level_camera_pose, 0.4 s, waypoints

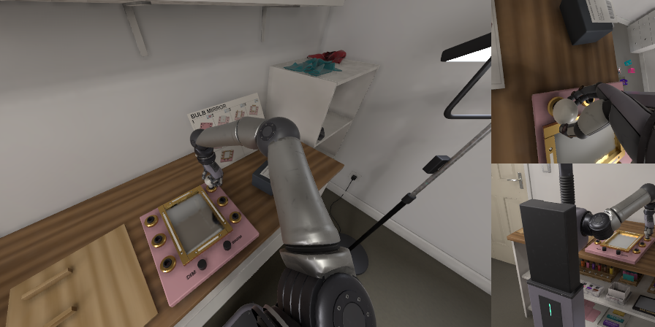R -147 513 452, -47 88 8, 83 47 -29, 39, tips 5 14 104, 21 66 106, 5 64 105, -9 36 47. Base. Head -40 43. Camera 600, 0 68 73, 100 0 0
R463628363453588508583547471039t500500500i500500500m500500500r500500500 B500500500 E500500

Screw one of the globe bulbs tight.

R464627363452588501587547483052t504493500i500506500m500507500r500499503
